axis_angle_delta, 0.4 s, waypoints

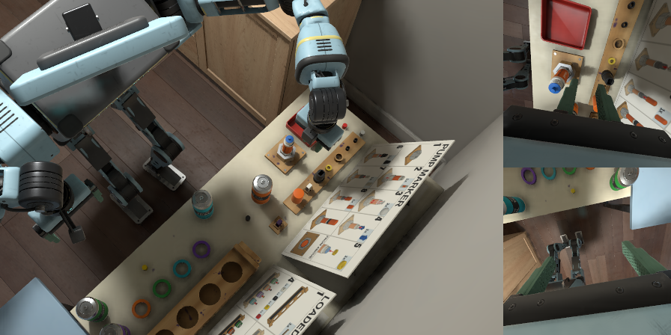R 333 -276 281, 0 0 -100, 0 -100 0, 110. L 570 259 140, 0 -1 -100, 100 -4 0, 31. Base. Camera 765 -255 1328, -21 28 -94, 74 67 3

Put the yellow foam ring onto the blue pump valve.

left position: 5.7 2.3 -7.4; rotation: 0.32 -0.94 -0.12 0.2
base: 0.0 0.0 0.0
